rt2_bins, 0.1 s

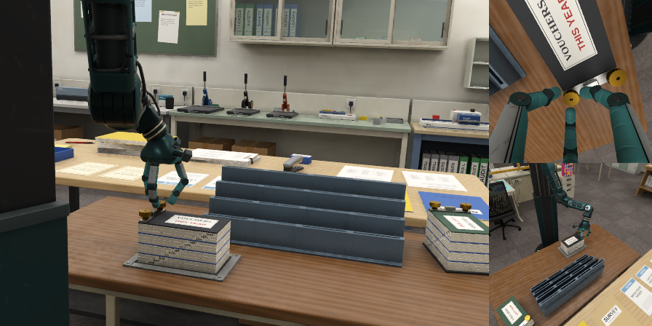R 437 229 133, -2 -1 -100, -80 60 1, 36, tips 0 -26 152, 23 13 152, -22 13 152. Base. Camera -414 -603 461, 81 56 -19, 58 -82 4

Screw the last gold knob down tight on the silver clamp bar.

0 127 128 128 128 128 170 194 128 128 128 128 128 128 128 128 128 128 128 128
